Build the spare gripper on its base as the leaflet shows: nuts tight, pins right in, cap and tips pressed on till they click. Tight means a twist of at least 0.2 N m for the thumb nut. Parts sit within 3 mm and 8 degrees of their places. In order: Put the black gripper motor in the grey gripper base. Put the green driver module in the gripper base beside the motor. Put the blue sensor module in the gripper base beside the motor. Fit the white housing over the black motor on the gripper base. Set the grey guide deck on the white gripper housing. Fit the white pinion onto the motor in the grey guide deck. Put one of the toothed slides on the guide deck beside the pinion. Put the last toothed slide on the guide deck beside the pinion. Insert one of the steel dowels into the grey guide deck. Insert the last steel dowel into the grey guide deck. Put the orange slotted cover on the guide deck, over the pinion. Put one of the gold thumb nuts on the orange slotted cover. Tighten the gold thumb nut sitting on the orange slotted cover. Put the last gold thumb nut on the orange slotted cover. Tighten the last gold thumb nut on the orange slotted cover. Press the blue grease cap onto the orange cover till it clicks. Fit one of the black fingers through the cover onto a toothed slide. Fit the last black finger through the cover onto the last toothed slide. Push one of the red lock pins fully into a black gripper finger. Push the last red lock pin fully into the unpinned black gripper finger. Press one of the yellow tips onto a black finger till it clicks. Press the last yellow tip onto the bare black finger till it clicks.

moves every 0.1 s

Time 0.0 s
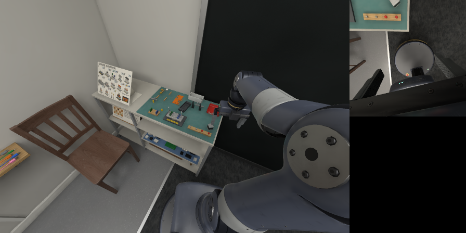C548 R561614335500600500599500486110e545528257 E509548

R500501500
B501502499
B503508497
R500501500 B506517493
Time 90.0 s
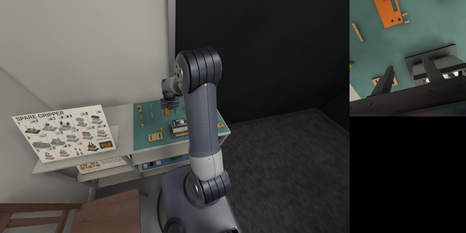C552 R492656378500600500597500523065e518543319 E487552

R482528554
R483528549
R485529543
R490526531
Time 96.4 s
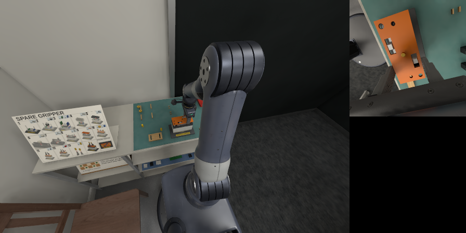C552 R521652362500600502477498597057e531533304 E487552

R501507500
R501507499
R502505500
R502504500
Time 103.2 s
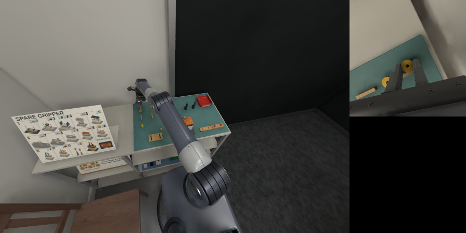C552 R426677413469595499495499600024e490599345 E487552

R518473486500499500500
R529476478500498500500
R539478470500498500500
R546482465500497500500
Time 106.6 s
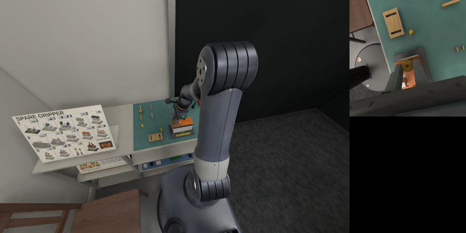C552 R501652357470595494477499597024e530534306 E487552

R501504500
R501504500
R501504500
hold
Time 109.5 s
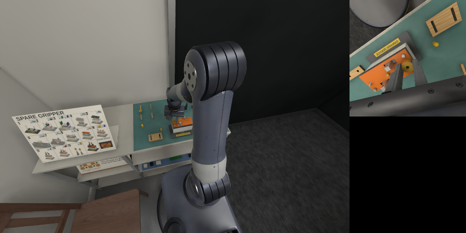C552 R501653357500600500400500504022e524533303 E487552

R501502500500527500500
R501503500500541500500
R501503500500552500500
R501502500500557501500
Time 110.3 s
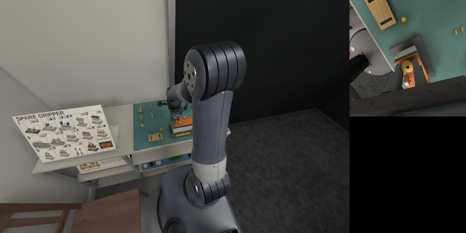C552 R501653357500600501501499600022e523533303 E487552

R501502500500558500500
R501502500500558501500
R501502500500558501500
R501502500500559500500
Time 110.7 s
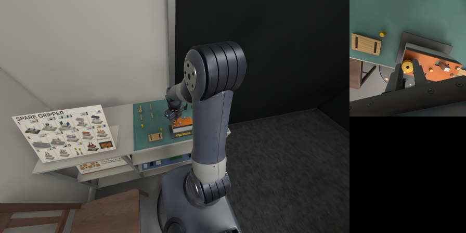C552 R501653357500600500577500564022e523533303 E487552

R501502500500559500500
R501502500500559501500
R501502500500558501500
R501502500500559500500
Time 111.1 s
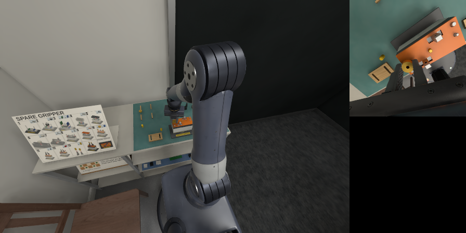C552 R501653357500600500599500483022e523534303 E487552

R501502500500559500500
R501502500500559501500
R501502500500558501500
R501502500500559500500
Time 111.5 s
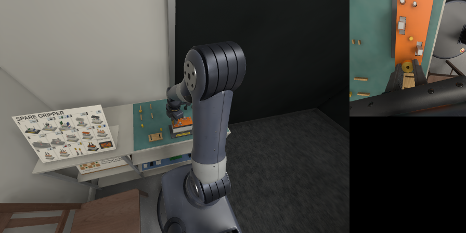C552 R501653357500600500550500413022e523534303 E487552

R501501500500558500500
R501501500500558500500
R501501500500559500500
R501501500500559500500
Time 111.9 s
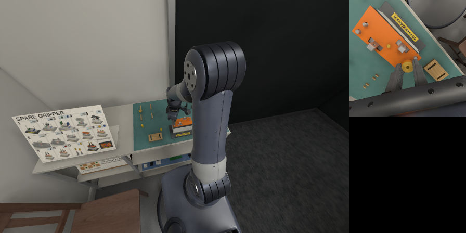C552 R501653357500600500465500406022e523534303 E487552

R501501500500557500500
R501501500500546500500
R501501500500533500500
R501501500500518500500
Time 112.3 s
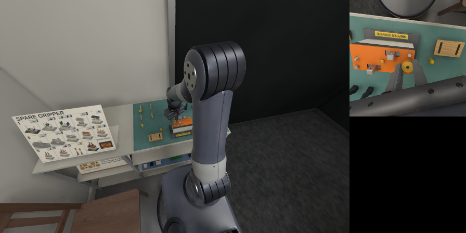C552 R501653357500600500418500443022e523534303 E487552

hold
hold
R501501500500500500510
R501501500500500500509
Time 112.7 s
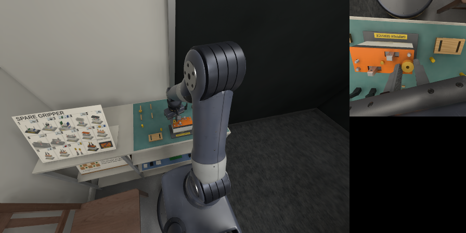C552 R501653357500600500417500445031e524534303 E487552

hold
hold
R501501500500497500500
R501501500500487500500
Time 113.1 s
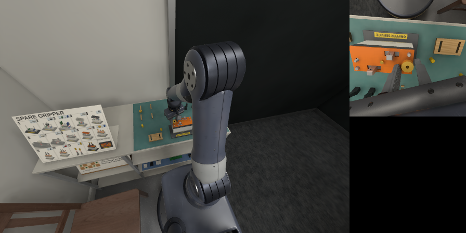C552 R501653357500600500418500443031e523534303 E487552

R501501500500475500500
R502501500500459500500
R502501500500447501500
R502500500500443501500
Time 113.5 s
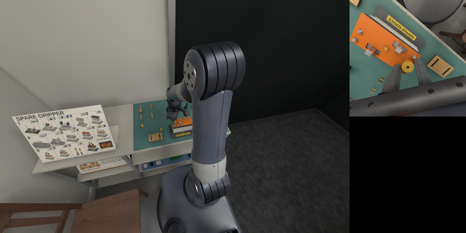C552 R501653357500600500472500404031e523534303 E487552

R501500500500442500500
R501501500500441500500
R501501500500440500500
R502501499500441500500
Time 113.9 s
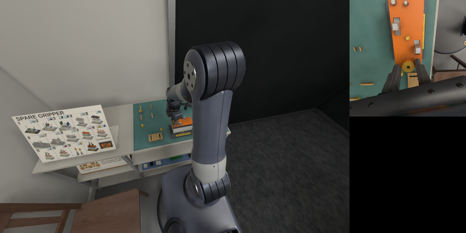C552 R501653357500600500556500417031e523534303 E487552

R501501499500442500500
R501501500500442500500
R501500500500442500500
R502500500500442500500
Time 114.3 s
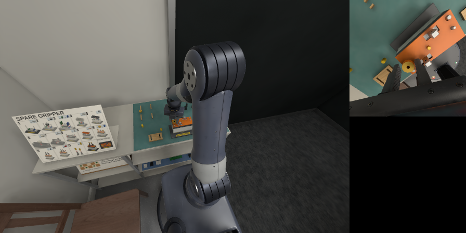C552 R501653357500600501600500491031e523534303 E487552

R502501500500441500500
R501501500500441500500
R501501500500442500500
R501501500500442500500
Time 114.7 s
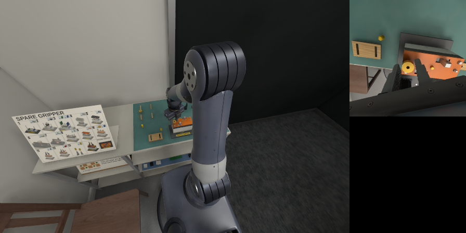C552 R501653357500600501570499571031e523534303 E487552

R502501500500441500500
R501501500500440500500
R501501500500440500500
R501501500500441500500
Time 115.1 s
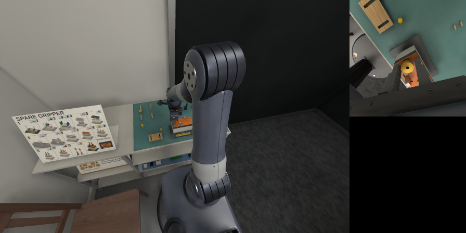C552 R501653357500600501489499599031e523534303 E487552

R502500499500441500500
R502500499500441500500
R501501500500441500500
R501501500500442500500
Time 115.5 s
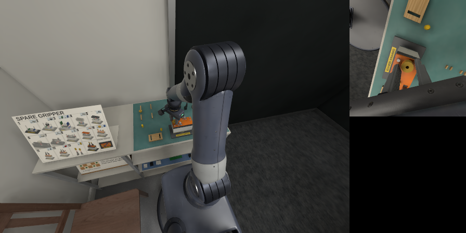C552 R501653357500600500416500554031e523534303 E487552

R501501500500444500500
R502501500500453500500
R502501500500467500469
R501500500500482500500
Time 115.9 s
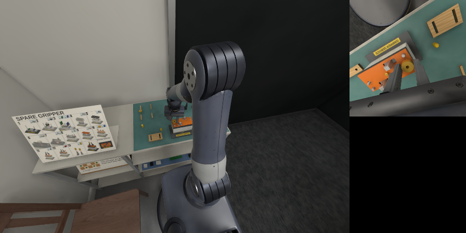C552 R501653357500600500400500496024e523534303 E487552

hold
hold
R501500500501502501500
R501500500501512501500
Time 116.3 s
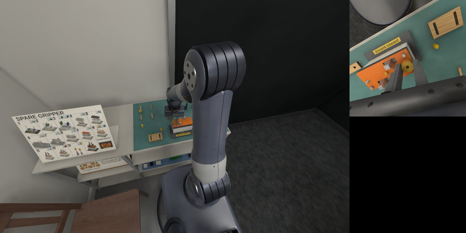C552 R501653357500600501400500496024e523534303 E487552

R501500500500526500500
R501500499499541500500
R501500499500552500500
R501500500500558500500
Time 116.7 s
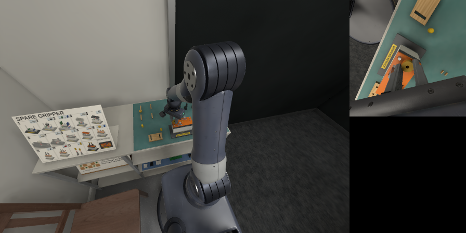C552 R501653357500600501419500558024e523534303 E487552

R501501500500559501500
R500500500500559501500
R500500500500559500500
R500500500500559500500
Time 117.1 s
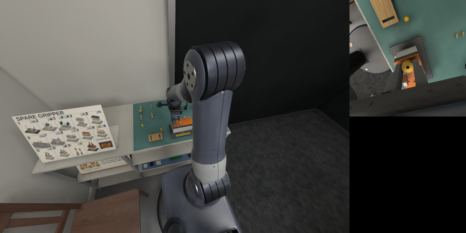C552 R501653357501600500494500600023e523534303 E487552

R501501500500560501500
R501501500500559501500
R501501500500558500500
R501501500500558500500
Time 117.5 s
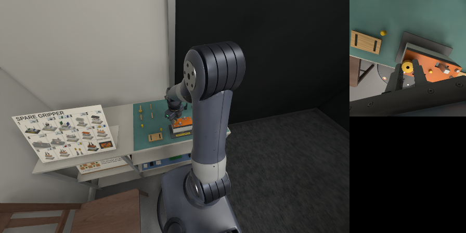C552 R501653357500600500573500568022e523534303 E487552

R501501500500559500500
R501501500500559500500
R501501500500560500500
R501501500500559500500
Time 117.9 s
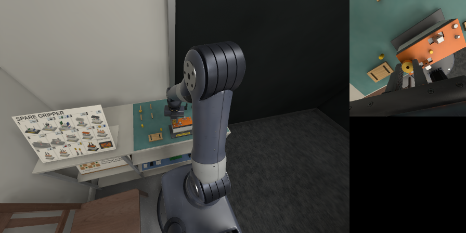C552 R501653357500600500599500486022e523534303 E487552

R501501500500559500500
R501501500500559500500
R501501500500559500500
R501501500500559500500
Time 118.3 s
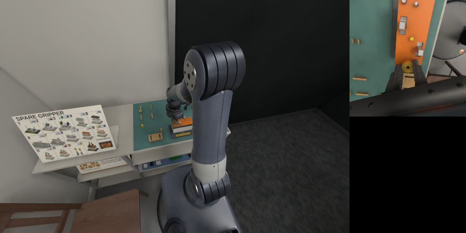C552 R501653357500600500552500414022e523534303 E487552

R501501500500559500500
R501501500500559500500
R501501500500558500500
R501501500500559500500
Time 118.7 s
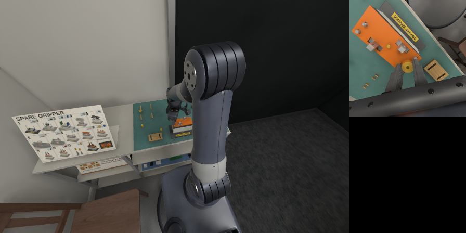C552 R501653357500600500466500406022e523534303 E487552

R501501500500556500500
R501501500500546500500
R501501500500534500500
R501501501500518500500
